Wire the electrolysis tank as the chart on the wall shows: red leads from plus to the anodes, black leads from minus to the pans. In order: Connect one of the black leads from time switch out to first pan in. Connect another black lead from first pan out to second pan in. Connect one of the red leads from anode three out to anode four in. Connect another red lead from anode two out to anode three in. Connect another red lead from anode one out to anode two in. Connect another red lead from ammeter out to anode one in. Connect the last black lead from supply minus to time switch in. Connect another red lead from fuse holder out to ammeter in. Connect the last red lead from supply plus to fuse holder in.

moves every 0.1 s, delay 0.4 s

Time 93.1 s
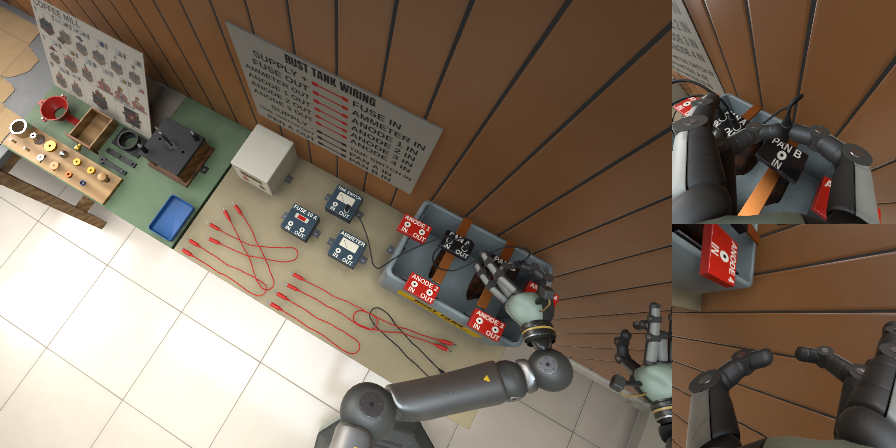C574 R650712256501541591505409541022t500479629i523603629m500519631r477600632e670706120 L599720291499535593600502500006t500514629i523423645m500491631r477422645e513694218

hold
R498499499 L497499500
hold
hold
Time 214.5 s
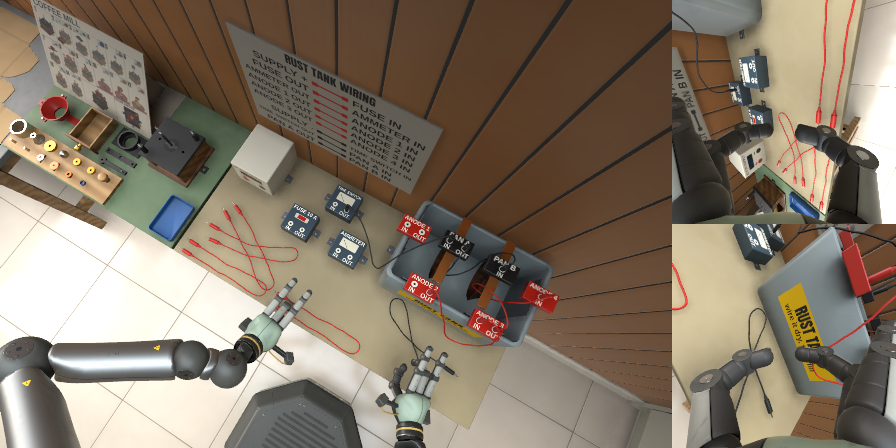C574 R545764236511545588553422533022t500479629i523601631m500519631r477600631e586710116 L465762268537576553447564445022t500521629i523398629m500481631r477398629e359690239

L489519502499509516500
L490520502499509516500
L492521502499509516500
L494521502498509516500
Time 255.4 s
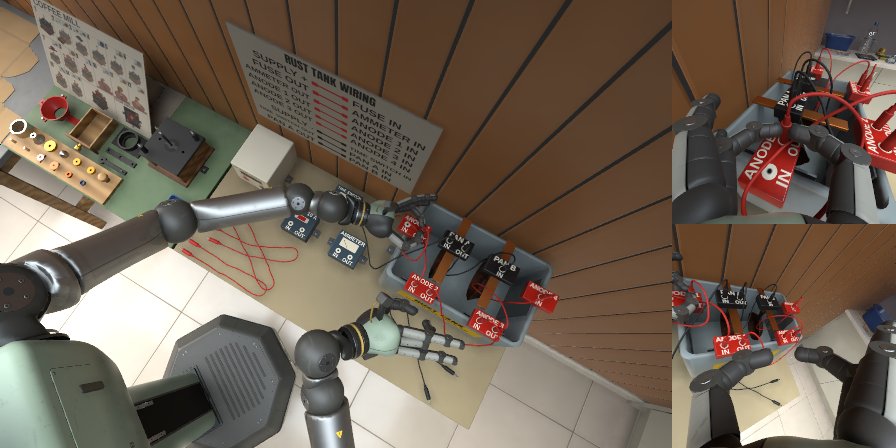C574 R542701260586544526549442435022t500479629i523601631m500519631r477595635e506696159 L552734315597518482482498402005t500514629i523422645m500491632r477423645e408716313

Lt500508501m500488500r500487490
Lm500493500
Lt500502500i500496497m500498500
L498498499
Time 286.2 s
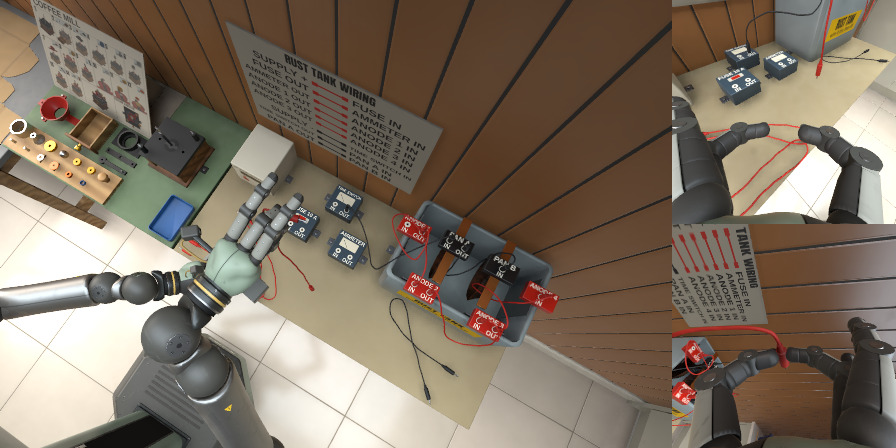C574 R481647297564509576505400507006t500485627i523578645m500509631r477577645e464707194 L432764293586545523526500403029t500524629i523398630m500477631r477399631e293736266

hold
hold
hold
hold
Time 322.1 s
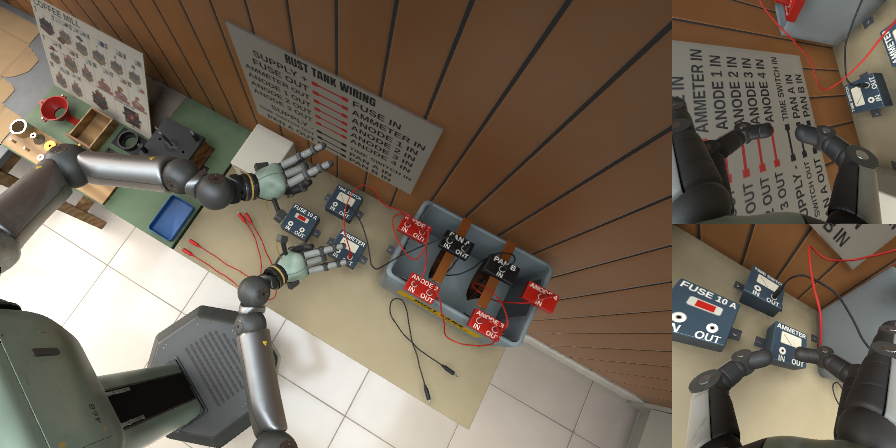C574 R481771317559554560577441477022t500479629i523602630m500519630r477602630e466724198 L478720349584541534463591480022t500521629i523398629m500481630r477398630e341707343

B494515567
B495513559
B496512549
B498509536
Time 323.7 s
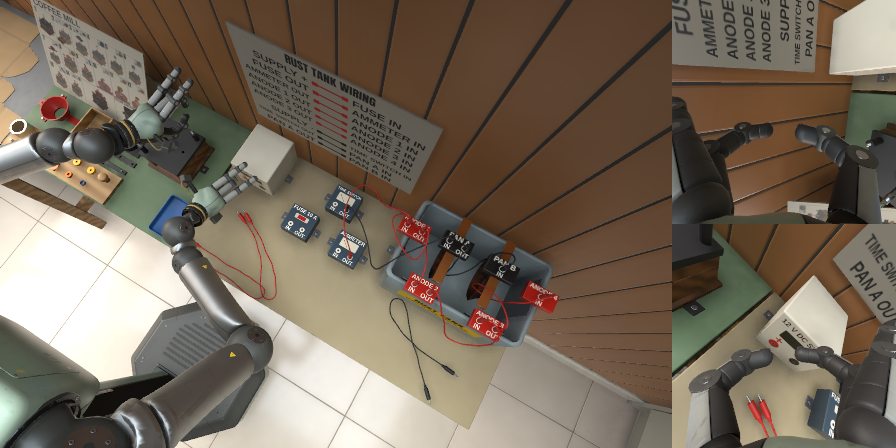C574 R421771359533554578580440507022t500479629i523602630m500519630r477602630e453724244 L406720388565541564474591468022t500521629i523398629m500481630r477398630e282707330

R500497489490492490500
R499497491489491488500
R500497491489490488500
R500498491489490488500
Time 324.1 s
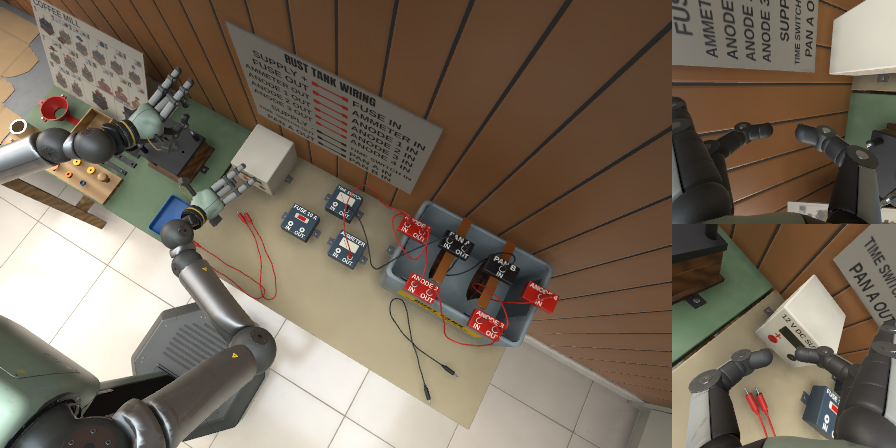C574 R421769355532556576576436515022t500479629i523602630m500519630r477602630e455722243 L406720387565541564474591468022t500521629i523398629m500481630r477398630e282707330

R499499490488489489500
R499500490488489489500
R500501490489489489500
R500501491489489489500
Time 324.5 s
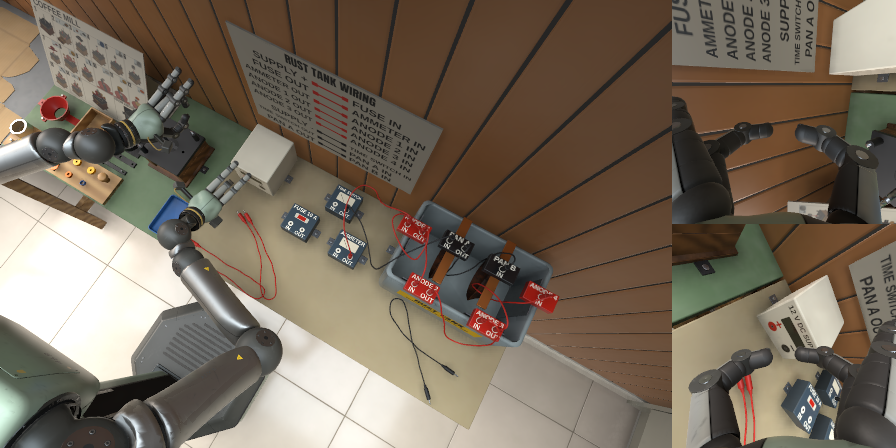C574 R421769352532562571560428536022t500479629i523602630m500519630r477602630e459720242 L406720388565541564474591468022t500521629i523398629m500481630r477398630e282707330

R500503492488488490500
R500505493488488490500
R500506493489488491500
R500506494489488491500
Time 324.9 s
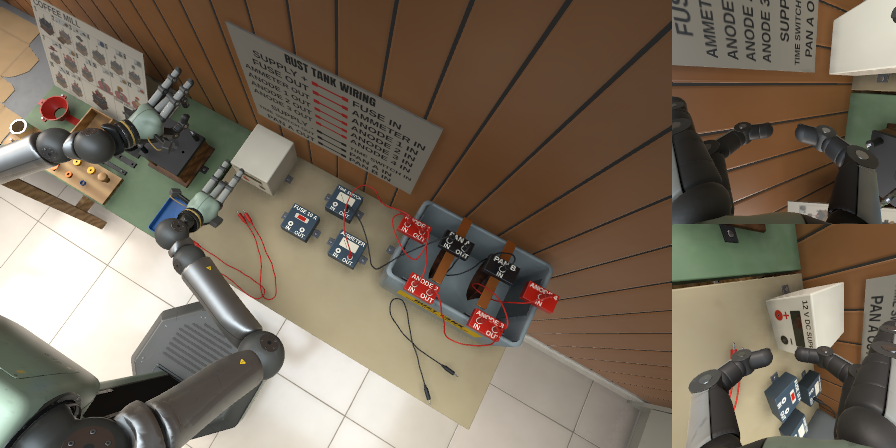C574 R421769348532569565540428556022t500479629i523602630m500519630r477602630e459721240 L406720387565541564474591468022t500521629i523398629m500481630r477398630e282707330

R501506496489487491500
R500507497490487491500
R500508497490487492500
R500506498491489494500
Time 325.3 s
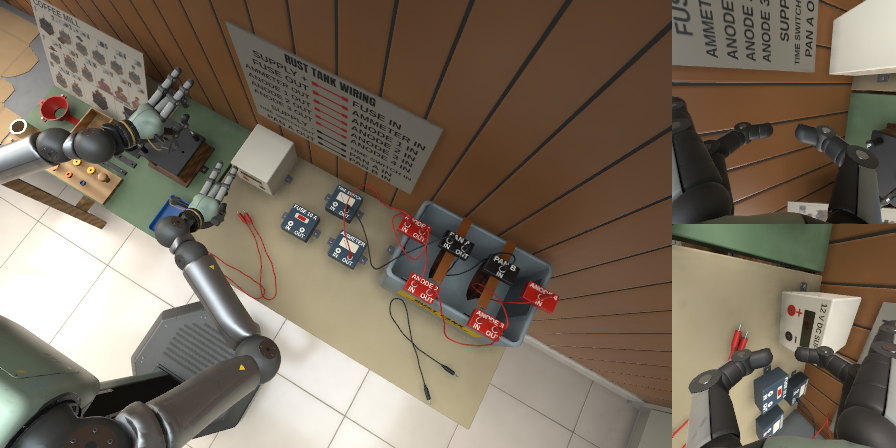C574 R421772345531575558518435574022t500479629i523602630m500519630r477602630e456725238 L406720387565541564474591468022t500521629i523398629m500481630r477398630e282707330

R501504499493492495500
R501503499495493496500
R501504499495493496500
R500506498493490495500
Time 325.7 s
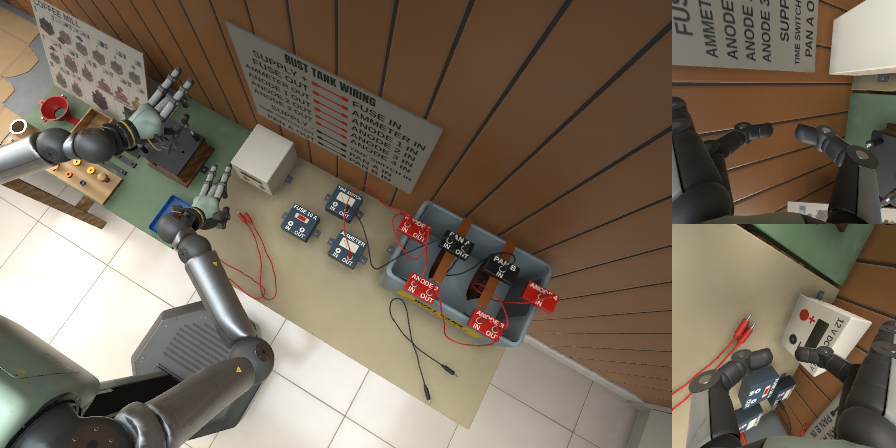C574 R421776345529580552495446584022t500479629i523602630m500519630r477602630e452727238 L406720388565541564474591468022t500521629i523398629m500481630r477398630e282707330

R501506499491488494500
R501507499489486493500
R501508500489485493500
R501508500490485494500
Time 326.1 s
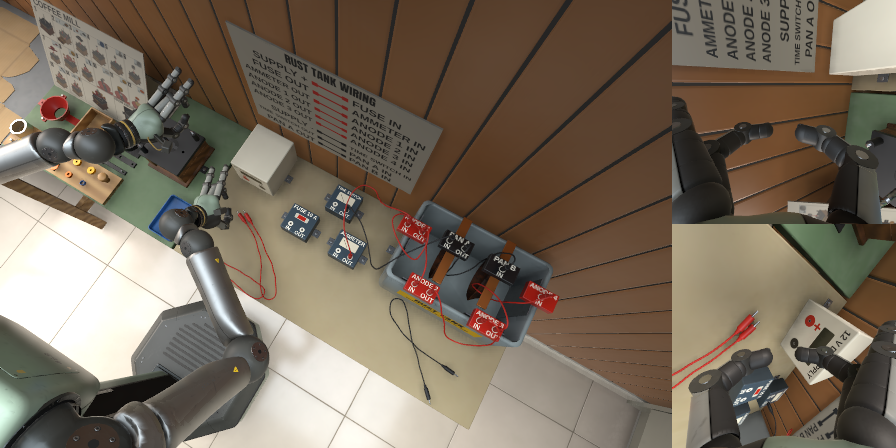C574 R421778344529583549481455587022t500479629i523602630m500519630r477602630e449728239 L406720387565541564474591468022t500521629i523398629m500481630r477398630e282707330

R501507500491486495500
R501505500492489496500
R500504500494491496500
R501503500495492497500
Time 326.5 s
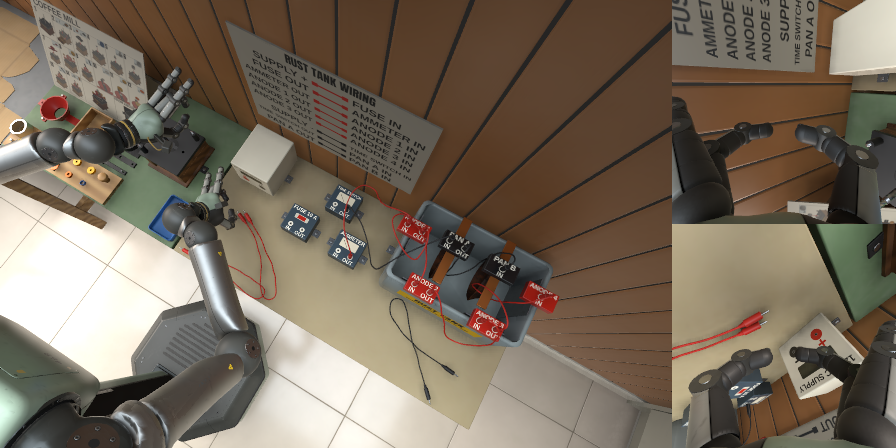C574 R422782344527587541458472587022t500479629i523602630m500519630r477602630e444729242 L406720388565541564474591468022t500521629i523398629m500481630r477398630e282707330

R500503499495492497500
R500503499495492498500e497496510
R501503500495493498500
hold
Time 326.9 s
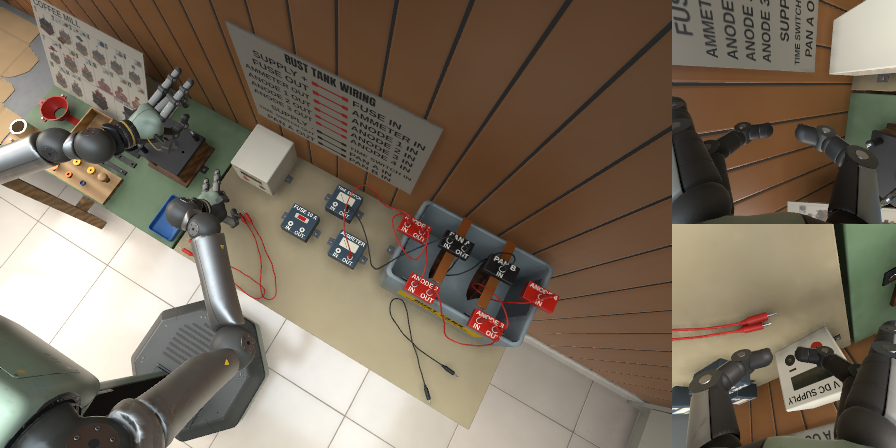C574 R422784345526589536444484581022t500479629i523602630m500519630r477602630e442729245 L406720388565541564474591468022t500521629i523398629m500481630r477398630e282707330

hold
hold
R503514504500502500500
R506528510500504500500
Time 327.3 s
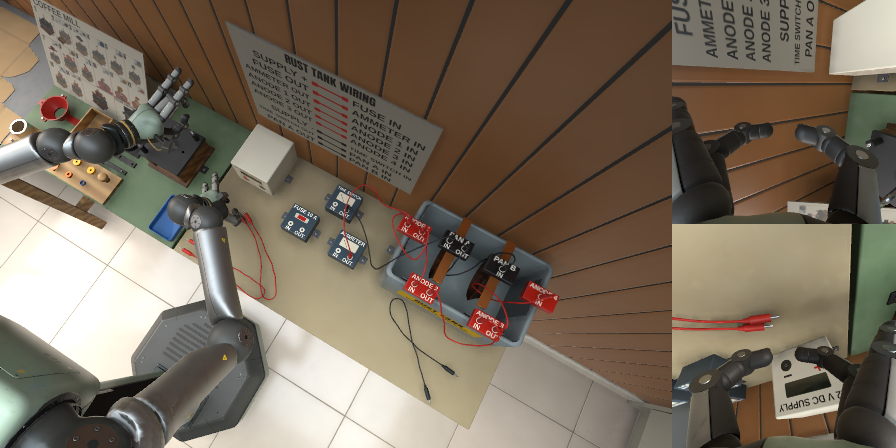C574 R422786345526591533437490577022t500479629i523602630m500519630r477602630e440728248 L406720388565541564474591468022t500521629i523398629m500481630r477398630e282707330

R507528508
R503521502
R501513497
R501508496
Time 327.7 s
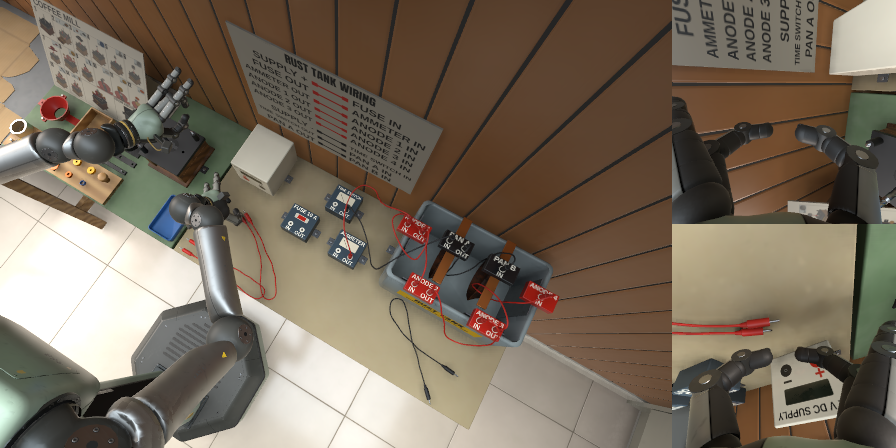C574 R423792347527591531439491579022t500479629i523602630m500519630r477602629e441726251 L406720387565541564474591468022t500521629i523398629m500481630r477398630e282707330

R501505495
R499504493
R496505490
R493505488
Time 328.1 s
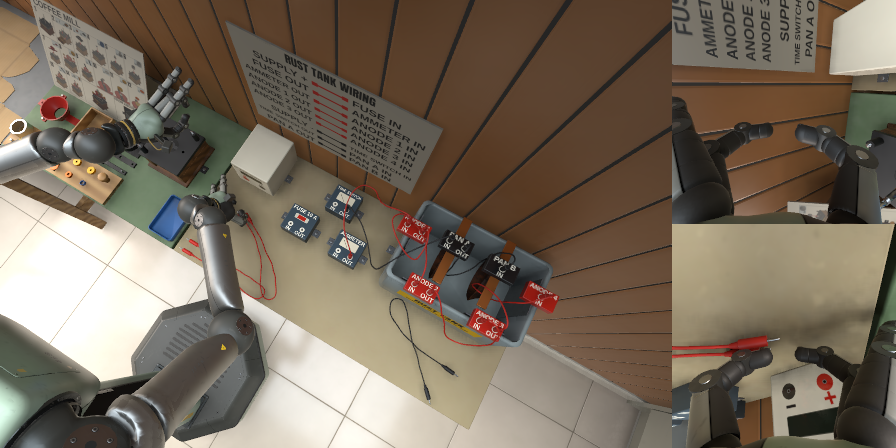C574 R424799348527591531439491579022t500479629i523602630m500519630r477602629e442725252 L406720387565541564474591468022t500521629i523398629m500481630r477398630e282707330

R491504487
R491500490
R491499490
R491499490
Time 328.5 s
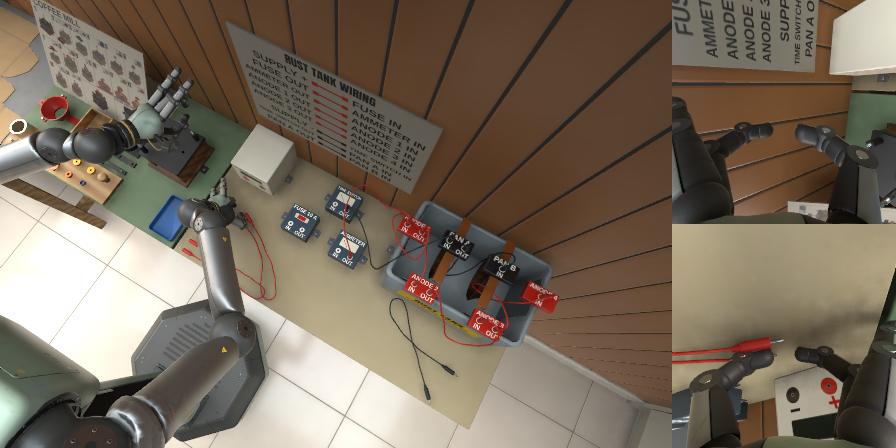C574 R422801344527591531439491579022t500480628i523602630m500519630r477602629e442726249 L406720388565541564474591468022t500521629i523398629m500481630r477398630e282707330

R491499489
R492498490
R495494494
R500488499
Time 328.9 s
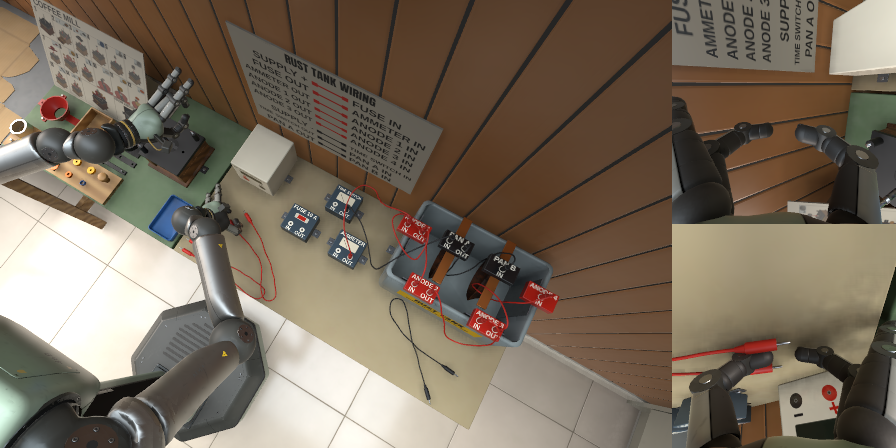C574 R418801341527591532439491579022t500479629i523602630m500519630r477602629e442728247 L406720387565541564474591468022t500521629i523398629m500481630r477398630e282707330

R501478500
R500472499
R500480499
hold
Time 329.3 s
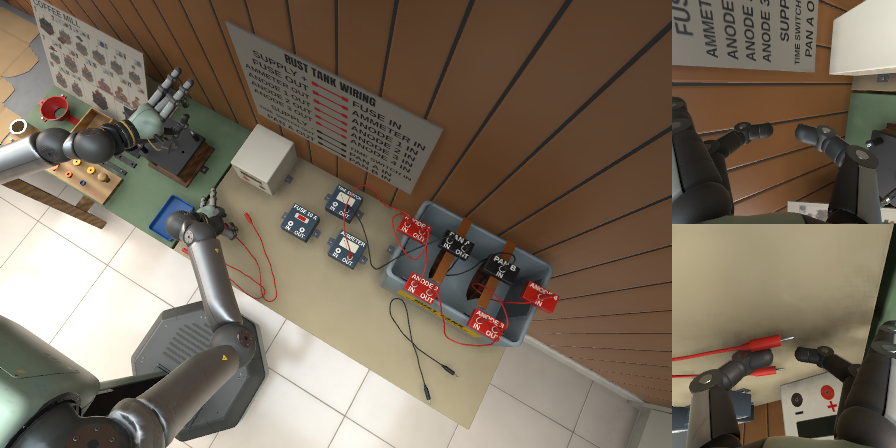C574 R416798338527591532439490579022t500479629i523602630m500519630r477602629e442729245 L406720387565541564474591468022t500521629i523398629m500481630r477398630e282707330

R501499499
hold
R500499498
R495499491
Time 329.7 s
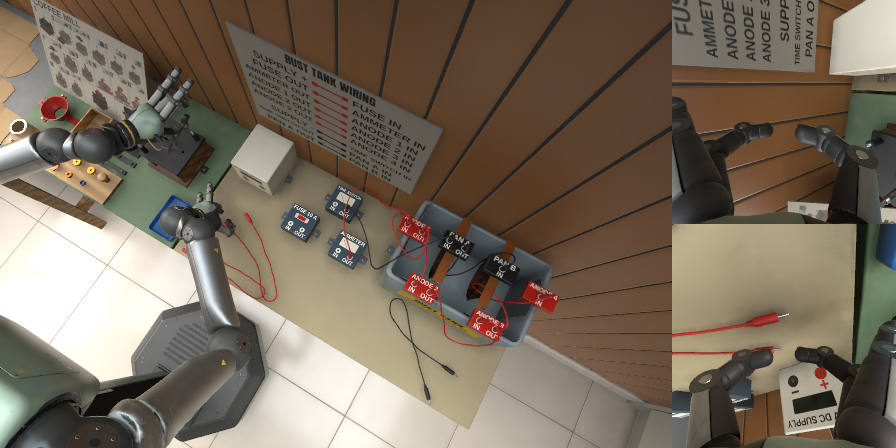C574 R416791338527591532439491579022t500479629i523602630m500519630r477602629e440731243 L406720387565541564474591468022t500521629i523398629m500481630r477398630e282707330

R490499481
R484499470
R479499464
R481500467
R487500476
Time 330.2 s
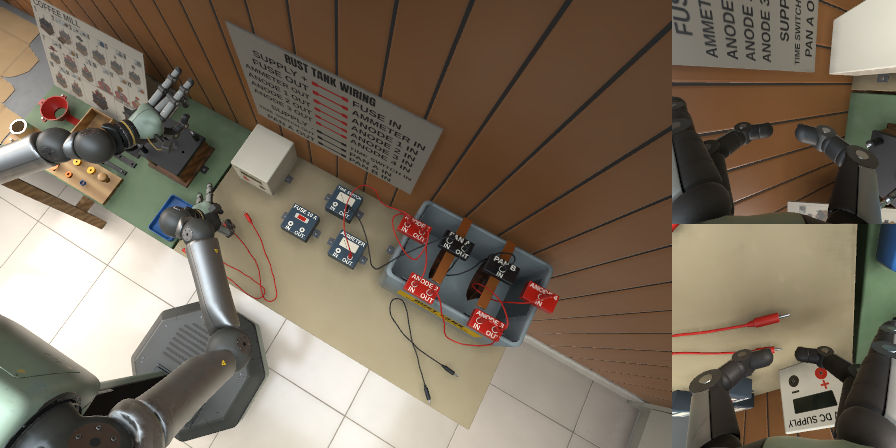C574 R415791336527591532439490579022t500479629i523602630m500519630r477602629e439732240 L406720388565541563474591468022t500521629i523398629m500481630r477398630e282707330

R493500487
hold
hold
hold
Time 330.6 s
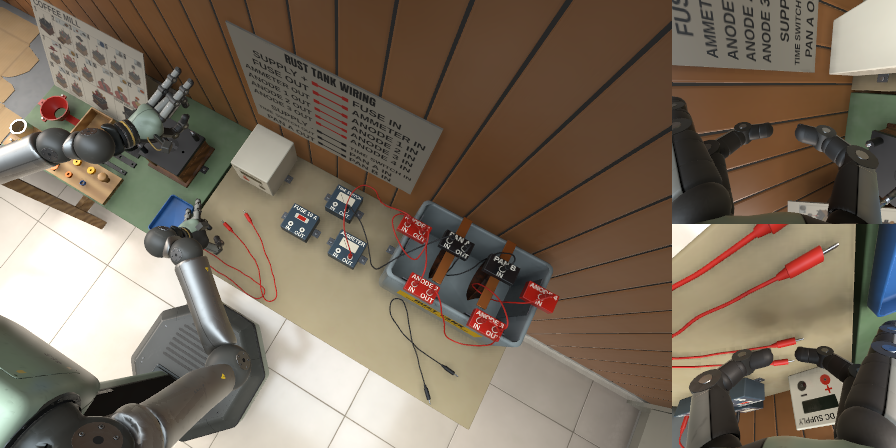C574 R407791323527591532439490579022t500479629i523602630m500519630r477602629e439736231 L406720387565541564474591468022t500521629i523398629m500481630r477398630e282707330

hold
hold
hold
R500500498
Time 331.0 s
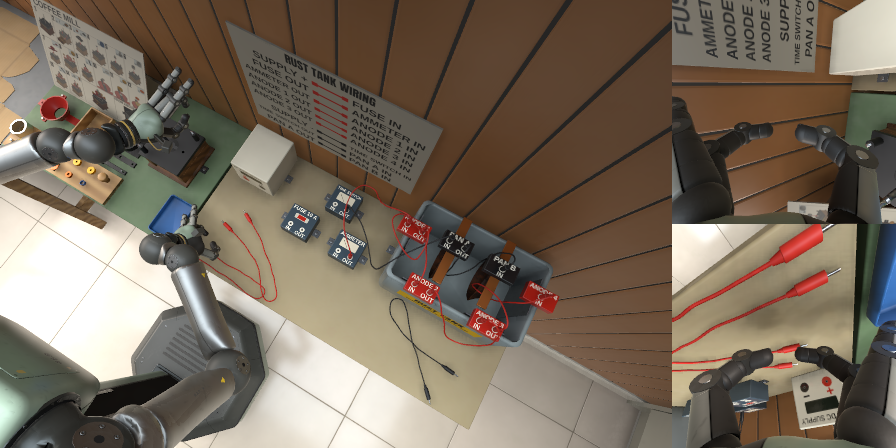C574 R406791321527591532439491579022t500479629i523602630m500519630r477602629e438736231 L406720388565541563474591468022t500521629i523398629m500481630r477398630e282707330

hold
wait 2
B501497497
B503489487
B505478472
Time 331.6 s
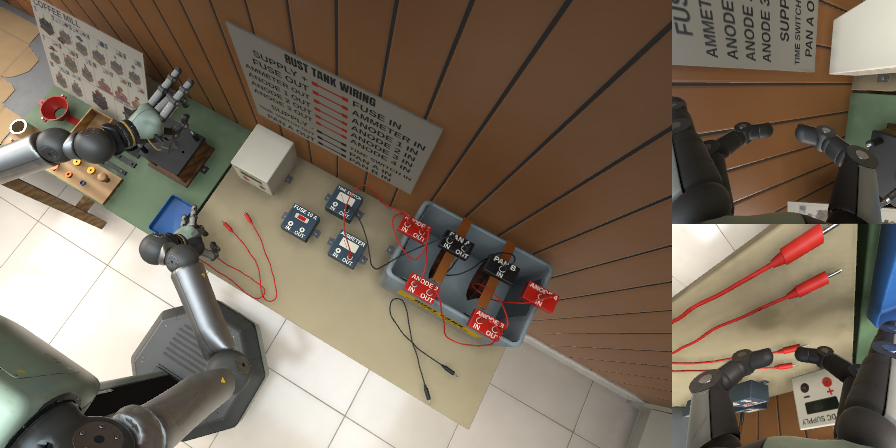C574 R406791321527591532439491579022t500479629i523602630m500519630r477602629e439736231 L406720388565541564474591468022t500521629i523398629m500481630r477398630e282707330

B508467458
B510457446
B511450437
B511445431
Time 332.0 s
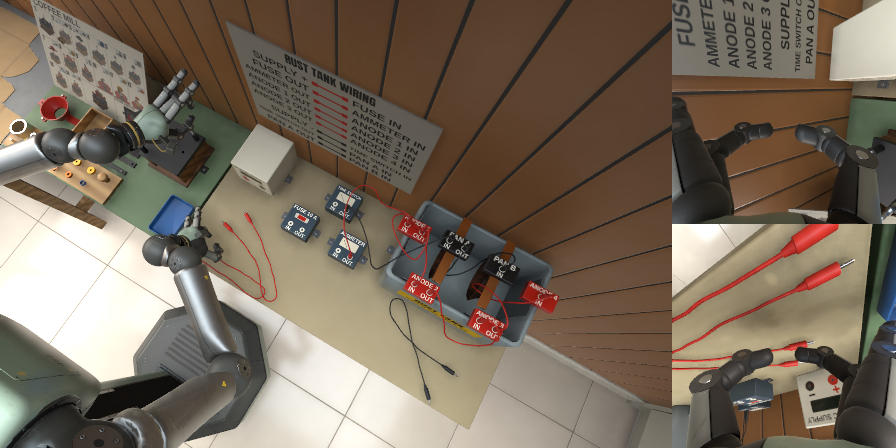C574 R414791318529591530443491581022t500479629i523602630m500519630r477602629e444736226 L416720384568541561473591469022t500521629i523398629m500481630r477398630e291707332

B512442427
B511442428
B511446431
B510451437
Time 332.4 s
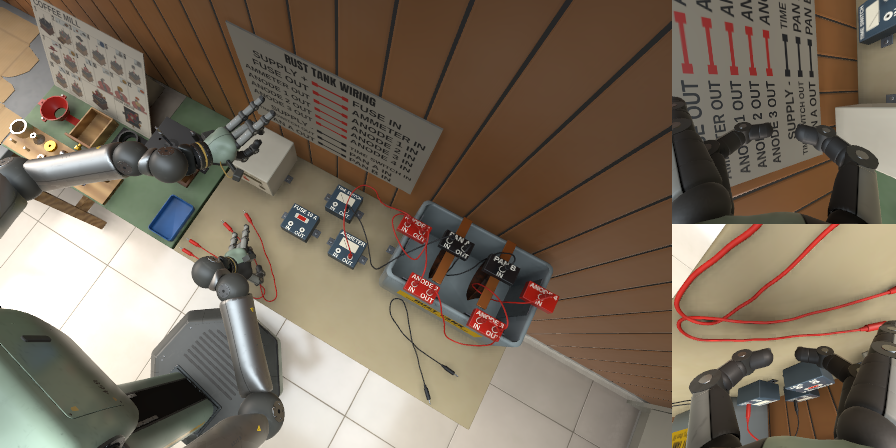C574 R452791297534591525458491590022t500479629i523602630m500519630r477602629e463736201 L467720362578541547467591475022t500521629i523398629m500481630r477398630e333707334

B509458446
R498499501500500500500 B507467458
B506478472
B503489486
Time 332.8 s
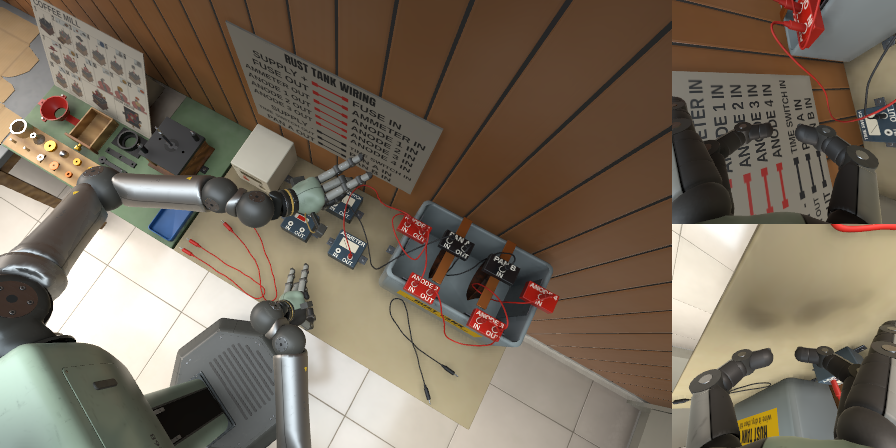C574 R488791266538591518478490597022t500479629i523602630m500519630r477602629e480736171 L516720326586541530463591482022t500521629i523398629m500481630r477398630e379707327

hold
hold
hold
hold
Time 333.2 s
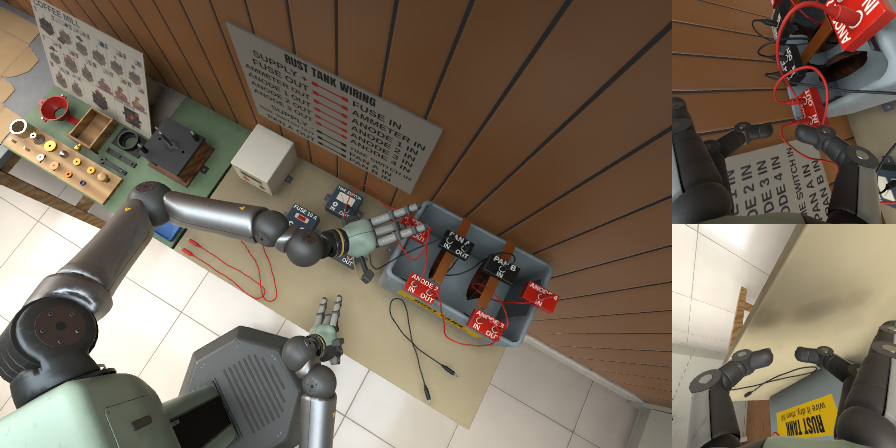C574 R502791249539591515487490599022t500479629i523602630m500519630r477602629e485736156 L536720307588541523461591486022t500521629i523398629m500481630r477398630e399707320

hold
hold
hold
hold
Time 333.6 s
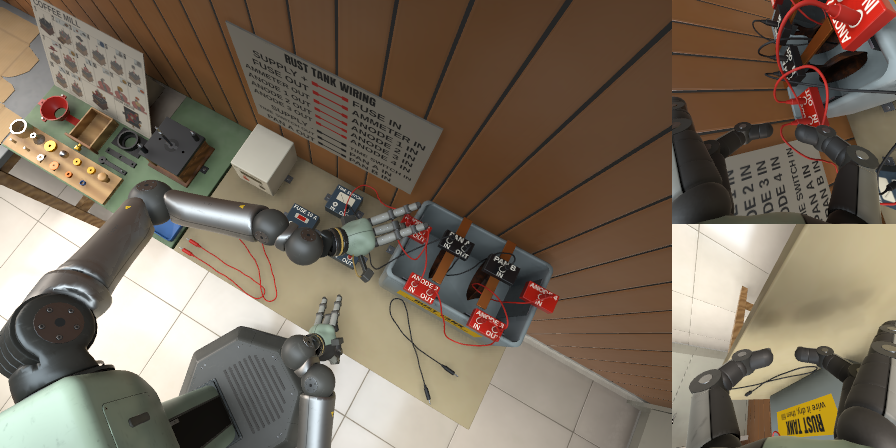C574 R501791251539591514487491599022t500479629i523602630m500519630r477602629e484736156 L534720308588541522461591485022t500521629i523398629m500481630r477398630e398707321

hold
R508498493500502500500 L499502496497498499500
R518497487500506501500 L498505492493496499500
R527495481500511502500 L497508487490493498500
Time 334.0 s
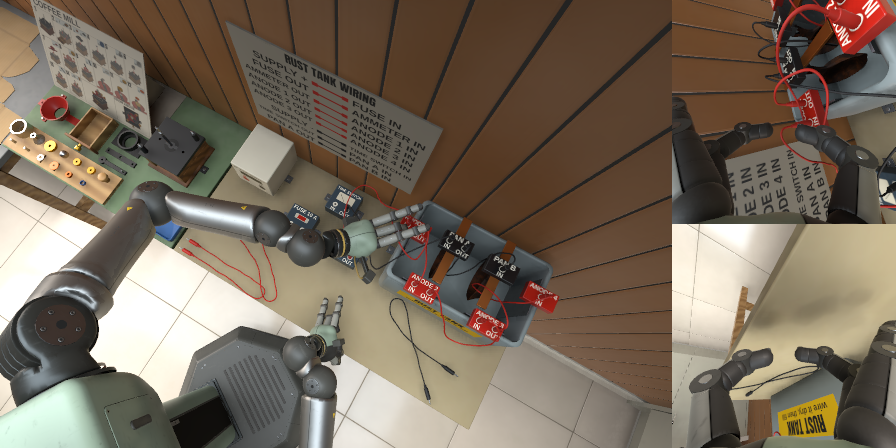C574 R502791250539591514487490599022t500479629i523602630m500519630r477602629e484736156 L535720308588541523461591485022t500521629i523398629m500481630r477398630e399707320

R531494478500516503500 L496510485487491497500
R533495476500519503500 L495513483486490497500
R533495476500519502500 L495512484486490496500
R534494477500518501500 L496512484486490496500
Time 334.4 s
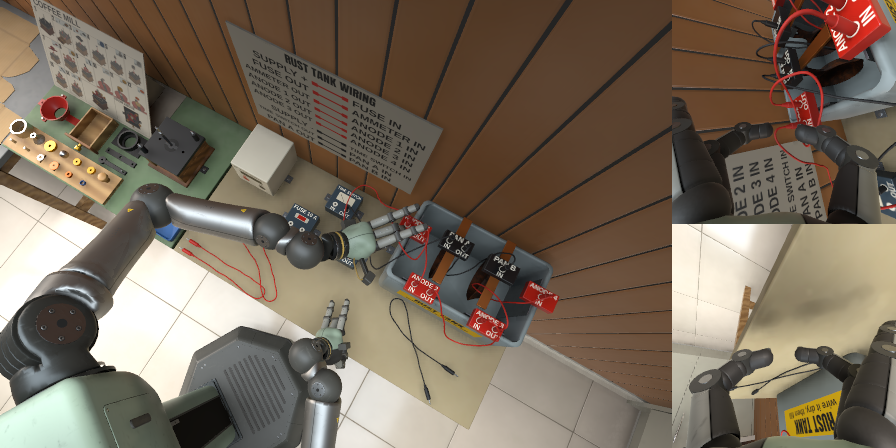C574 R508790246539592511496490599022t500479629i523602630m500519630r477602629e482737153 L534722306588542524464590475022t500521629i523398629m500481630r477398630e398710318

R535494477499519500500 L496512484486490496500
R533495477499519500500 L496512485486490496500
R534495477499519500500 L495512485486490495500
R534496476499519499500 L495512484487489495500
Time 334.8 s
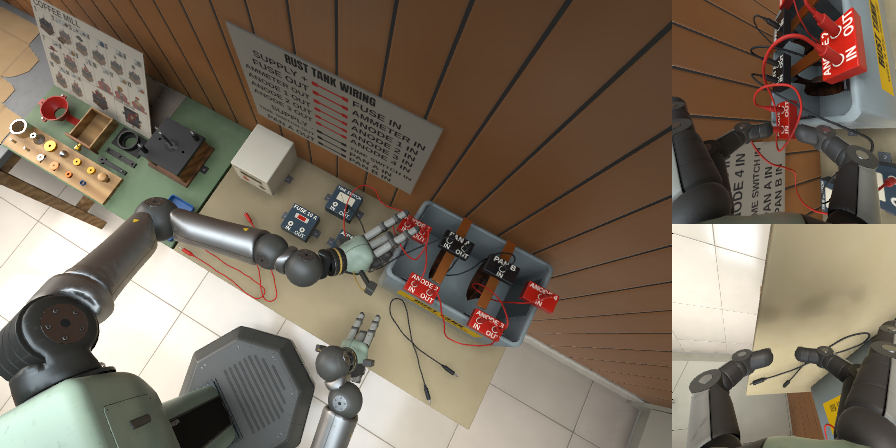C574 R523788236536593500524491597022t500479629i523602630m500519630r477602629e478739152 L532728299586543527474583451022t500521629i523398629m500481630r477398630e398717312

R534496477499519499500 L496512484487489495500e506510487
R535497476499519499500 L496513484486490496500e506510487
R534498477499519498500 L495513485487490496500
R534499477499518497500 L495512485487490495500
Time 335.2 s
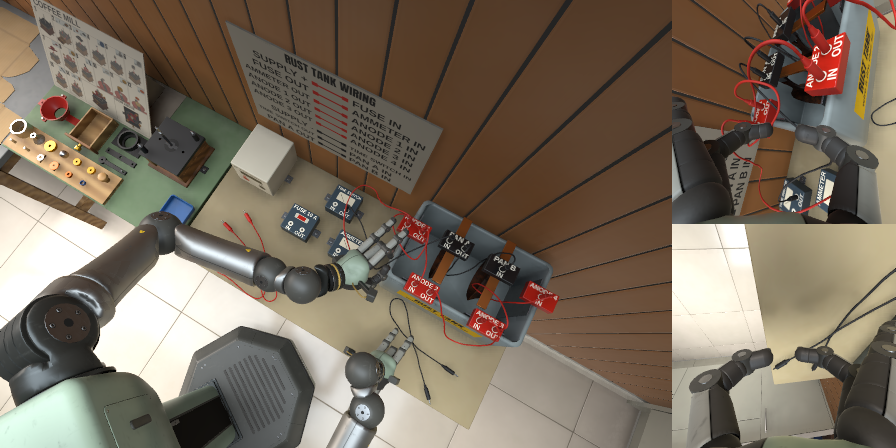C574 R538787226534593488550492586022t500479629i523602630m500519630r477602629e480738153 L531734293585543531489572431022t500521629i523398629m500481630r477398630e398723306

R533501478499518497500 L495511485487490495500
R525505483499515497500 L496509487489491495500
R516507489499510498500 L497507491493494497500
R507505496500505499500 L498503496497497499500
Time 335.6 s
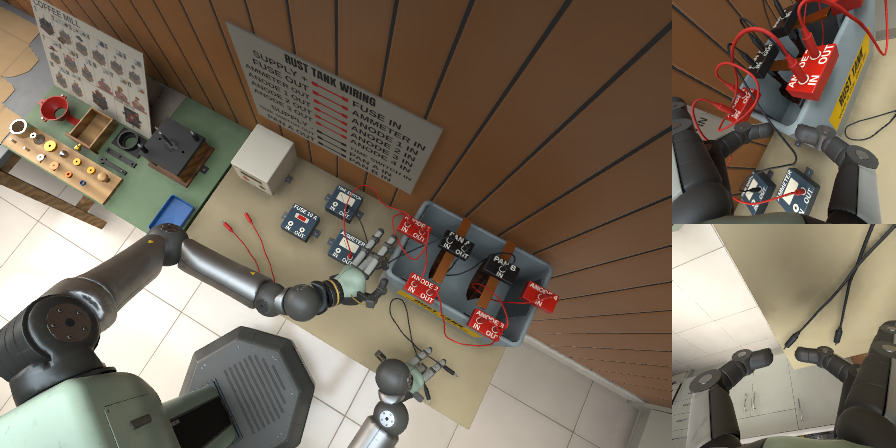C574 R553786216532592478572492569022t500479629i523602630m500519630r477602629e487736154 L529740287583544535504556417022t500521629i523398629m500481630r477398630e400728300

hold
R499499500
hold
R500502500
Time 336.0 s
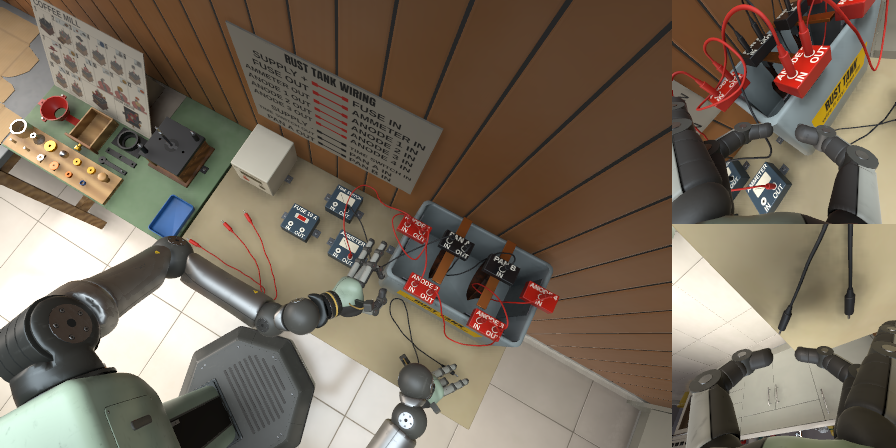C574 R561789210530591471582491556022t500479629i523602630m500519630r477602629e492733155 L528743283582545537515546412022t500521629i523398629m500481630r477398630e402731295

R502517504 L500499499
R505531507
R504530505
R501521502
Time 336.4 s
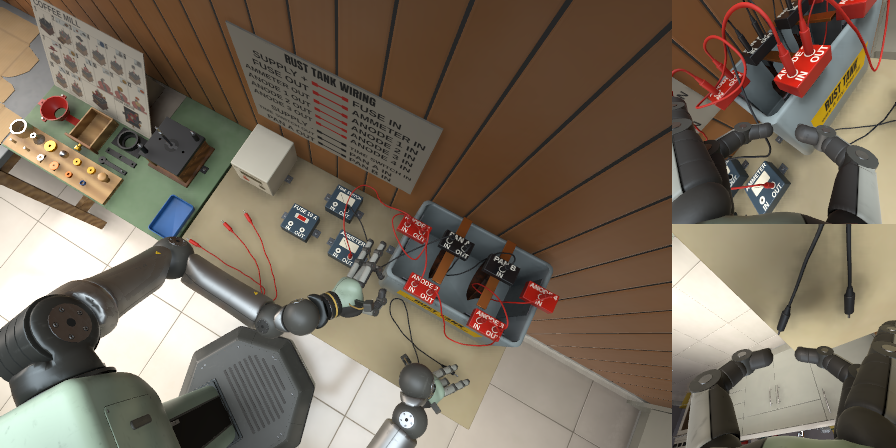C574 R561789211530591472582490556022t500479629i523602630m500519630r477602629e492733155 L528743283581545537515546412022t500521629i523398629m500481630r477398630e402731295

R498513500
R498507500
R498507499500500500500t500500502m500499500
Rt500502503m500495500
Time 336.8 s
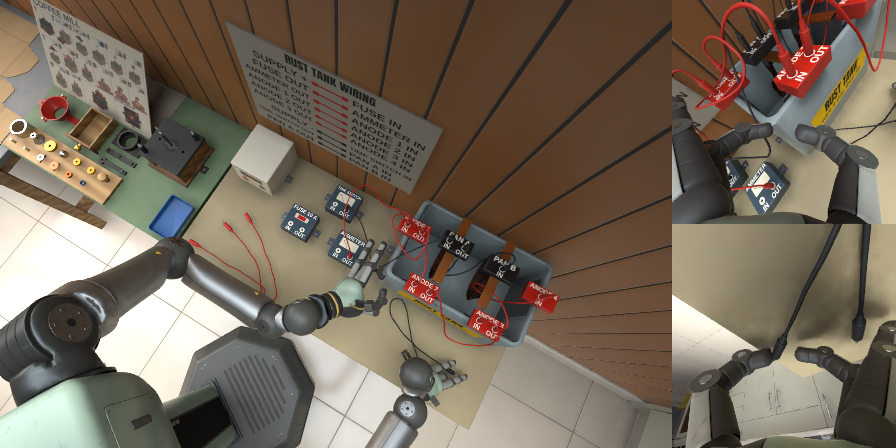C574 R563801213530591471583491556022t500480628i523602630m500519630r477602630e495730158 L528743284581545537515546412022t500521629i523398629m500481630r477398630e402731295

hold
Rm500495500
Rt500501503m500495500
Rt500501503m500495500
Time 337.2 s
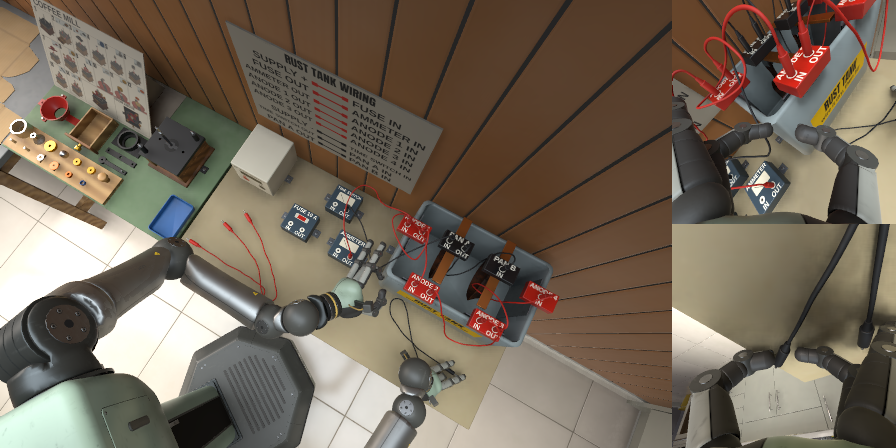C574 R562802212529591471583491556019t500482626i523602630m500518630r477602629e495730158 L528743283582545537515546412022t500521629i523398629m500481630r477398630e402731295

Rm500495500
Rt500502503m500495500
Rt500499502m500497498
Rt500504500i500498502m500491494r500497502
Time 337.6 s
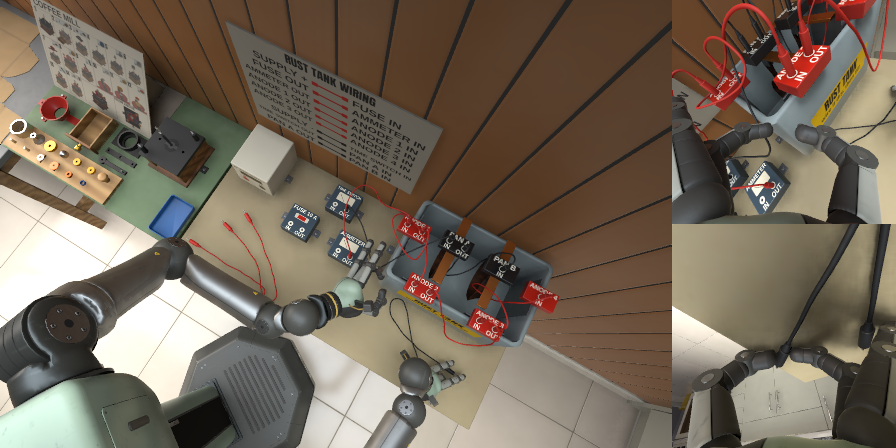C574 R562802213529591471583491556011t500483626i523602630m500512630r477602629e495730158 L528743283581545537515546412022t500521629i523398629m500481630r477398630e402731295

Rt500508497i500495504m500484489r500494505
R499505500t500509497i500492506m500484489r500493505
Rt500510497i500493506m500483490r500494505
Rr500494505
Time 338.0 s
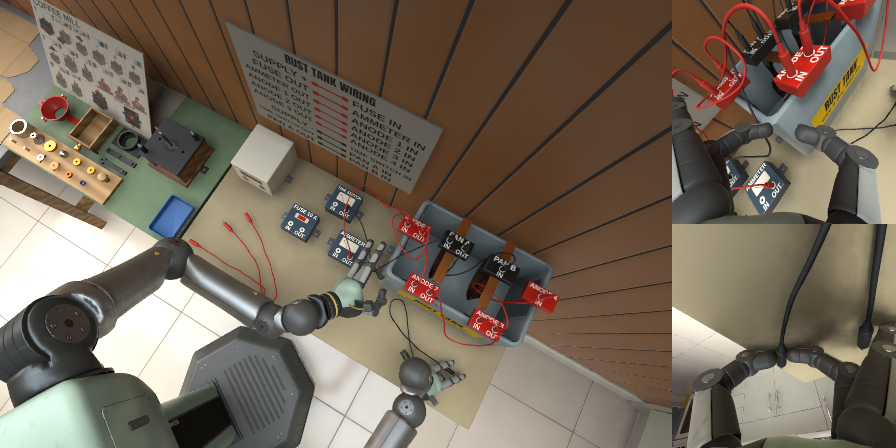C574 R562802213529591471583491556008t500484626i523601630m500509629r477602630e495730158 L528743283581545537515546412022t500521629i523398629m500481630r477398630e402731295

Ri500494505r500493504
Ri500494505r500493505
Rt500511496i500493505
R499505499i500492506r500493504 Lt500501500m500499500
